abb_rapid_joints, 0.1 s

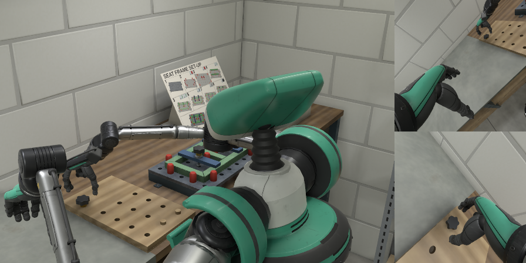R joints 97 10 -83 62 63 -64 36, 671 42 84, 0 -1 -100, 94 33 0, 74, tips 15 2 124, 24 91 126, 6 91 126, -10 40 66, -21 39 59. L joints 123 104 -72 124 103 -90 10, 359 382 270, 0 0 -100, -97 24 0, 96, tips 15 12 123, 21 -106 124, 4 -106 125, -13 -107 122, -28 -104 102. Torso joints 206. Base. Camera -336 800 804, 55 -74 -40, -80 -60 1
T_ROB_R: MoveAbsJ [96.8,10.2,-83.2,62.4,63.1,-63.8,36.4], vmax, fine, tool0;
T_ROB_R: g_MoveTo 73.5;
T_ROB_R: Set_thumb [14.7,2.4,124.4];
T_ROB_R: Set_index [23.8,90.7,125.6];
T_ROB_R: Set_middle [6.4,91.1,125.5];
T_ROB_R: Set_ring [-9.8,40.5,66.1];
T_ROB_R: Set_little [-21.1,39.4,59.2];
T_ROB_L: MoveAbsJ [123.4,103.7,-72.2,123.9,103.5,-89.8,9.9], vmax, fine, tool0;
T_ROB_L: g_MoveTo 96.0;
T_ROB_L: Set_thumb [15.1,12.0,123.1];
T_ROB_L: Set_index [21.1,-105.7,124.2];
T_ROB_L: Set_middle [4.0,-106.2,125.3];
T_ROB_L: Set_ring [-12.5,-106.9,121.5];
T_ROB_L: Set_little [-28.1,-104.4,102.2];
Set_torso [205.8];
Set_base [0.0,0.0,0.0];

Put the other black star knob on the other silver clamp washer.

T_ROB_R: MoveAbsJ [96.3,10.1,-83.4,62.2,62.7,-63.3,36.5], vmax, fine, tool0;
T_ROB_R: g_MoveTo 68.4;
T_ROB_R: Set_thumb [14.7,7.4,124.4];
T_ROB_R: Set_index [23.8,86.7,125.6];
T_ROB_R: Set_middle [6.4,86.1,125.5];
T_ROB_R: Set_ring [-9.8,40.5,66.2];
T_ROB_R: Set_little [-21.5,39.4,58.6];
Set_base [0.0,-0.1,0.0];
